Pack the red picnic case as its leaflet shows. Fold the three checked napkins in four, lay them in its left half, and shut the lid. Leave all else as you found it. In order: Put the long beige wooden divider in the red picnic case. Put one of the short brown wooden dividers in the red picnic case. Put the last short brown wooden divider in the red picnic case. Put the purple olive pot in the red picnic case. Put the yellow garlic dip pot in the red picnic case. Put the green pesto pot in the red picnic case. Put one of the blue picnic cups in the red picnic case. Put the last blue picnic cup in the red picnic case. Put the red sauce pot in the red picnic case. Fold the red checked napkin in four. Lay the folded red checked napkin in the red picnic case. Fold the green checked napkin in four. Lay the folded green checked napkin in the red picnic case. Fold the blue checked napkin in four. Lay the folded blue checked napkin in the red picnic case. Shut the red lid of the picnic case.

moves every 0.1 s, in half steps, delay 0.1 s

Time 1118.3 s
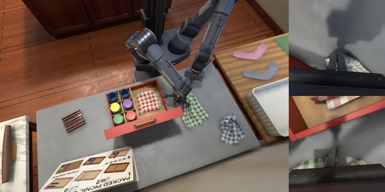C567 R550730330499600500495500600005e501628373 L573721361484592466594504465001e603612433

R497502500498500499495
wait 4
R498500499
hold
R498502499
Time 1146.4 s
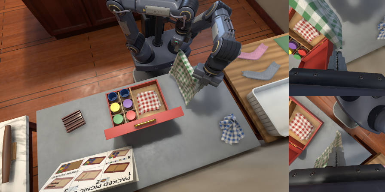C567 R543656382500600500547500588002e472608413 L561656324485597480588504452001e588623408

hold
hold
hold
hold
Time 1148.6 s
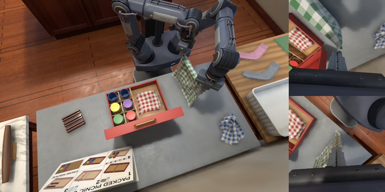C567 R554671386500600500547500588002e481607410 L572671327489599486588503452001e596621412

R542538515 L543538513507500495500
R540536514 L541538512505500497500
R540536514 L540536514505498497500
R540536514 L540536514507498495500
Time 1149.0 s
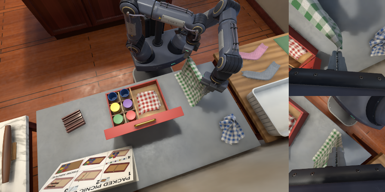C567 R563679388500600500547500588002e490608408 L582680330492599491588502452001e599622413

R540536514 L539534512505500494500
R539536512 L539534512504500495500
R539536512 L540536514504500495500
R537534514 L539536512505500494500
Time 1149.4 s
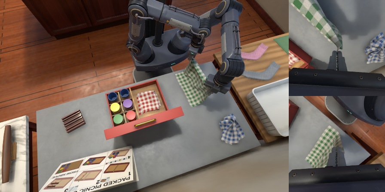C567 R572688391500600500547500588002e499610407 L590688332496600494588501453001e602622413

R536534513 L536534513507500495500
R536534513 L534532512505500497500
R536532513 L537532511502500497500
R534530512 L534530512502500497500
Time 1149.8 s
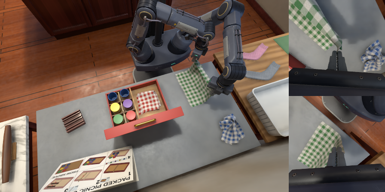C567 R580695393500600500547500588002e508612406 L599695334499600498588500453001e605623413

R531528509 L531526509
R525524507 L525522507501500498500
R519518505 L519518508
R515510504 L513510506
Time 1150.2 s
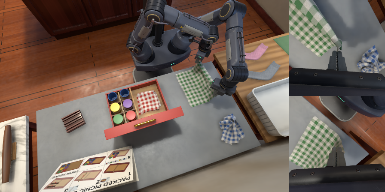C567 R587701395500600500547500588002e515614405 L605701336500600500588500453001e607624413

R509506505 L509506502
L503502502
R499500502
hold
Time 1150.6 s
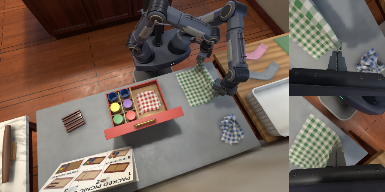C567 R589703395500600500547500588002e516615405 L607703337500600500588500453001e608625413

hold
L497498500
hold
R497500500 L499500502
R496504502 L498502503
R492508501 L496508502
R484514500499500502500 L489512501500498500500
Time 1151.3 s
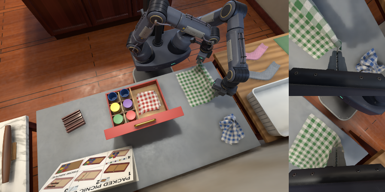C567 R588703395500600500547500588002e516615405 L607703337500600500588500453001e608625413

R477518497 L481518498
R468524495 L471522495
R461526492 L461526492
R455528490 L455528490
